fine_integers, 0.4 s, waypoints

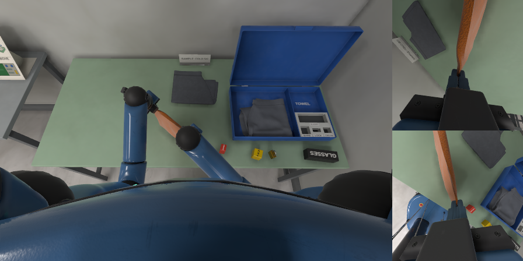R 377 24 268, 40 0 -91, 70 -65 31, 3. L 526 199 269, 41 -1 -91, -69 65 -32, 6. Base. Head 0 66. Camera 90 0 967, 41 0 -91, 0 -100 0
37743,2366,26842,26459,12195,5578,277,52562,19931,26904,-11527,24962,-2565,624,0,0,0,-1,11483

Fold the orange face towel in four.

39451,860,24733,26561,12234,5342,0,54341,18490,24800,-11623,25174,-2317,731,-9,-21,-3,21,11465
